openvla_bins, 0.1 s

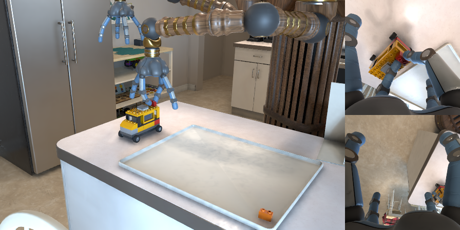R -257 -391 1650, -1 94 35, 37 33 -87, 195, tips 0 -110 179, 109 0 179, 0 109 179, -109 0 179. L -82 -59 1313, -1 95 33, 62 -25 74, 14, tips 0 16 178, 116 0 177, 0 -18 178, -116 0 177. Base. Camera 1439, 1 -94 -35

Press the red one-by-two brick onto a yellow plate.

128 128 128 128 128 128 255 128 128 128 128 128 128 128 128 128 128 128 128 128 128 128 128 128 128 23 128 129 128 128 128 128 128 127 128 128 128 128 128 128 128
